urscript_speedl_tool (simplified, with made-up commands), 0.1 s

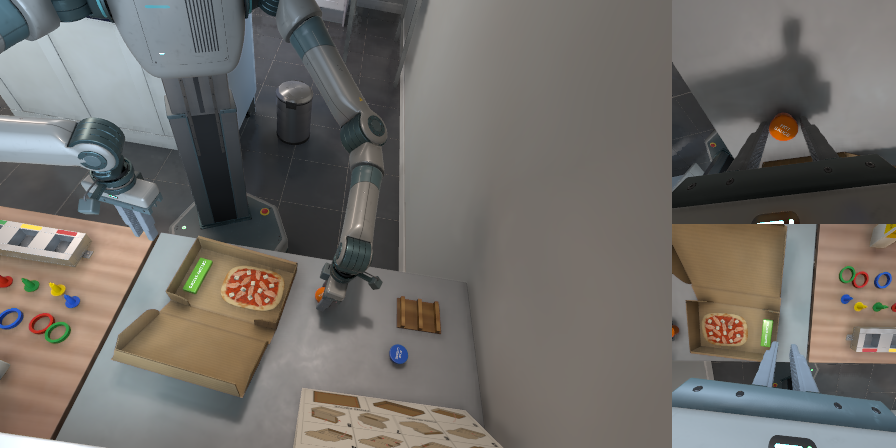R -350 704 457, 0 100 0, -97 0 24, 22. L 83 932 426, -17 98 4, -23 0 -97, 59. Base. Camera 1757, 10 80 59, 99 -12 0

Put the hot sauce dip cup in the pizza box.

right: speedl(in_tool([0.000, 0.000, 0.000, 0.00, 0.00, 0.00]), a=5)
right: rq_move(211)
left: speedl(in_tool([0.002, -0.001, 0.005, 0.00, 0.00, 0.00]), a=5)
left: rq_move(143)
set_base([0.000, 0.000, 0.00])
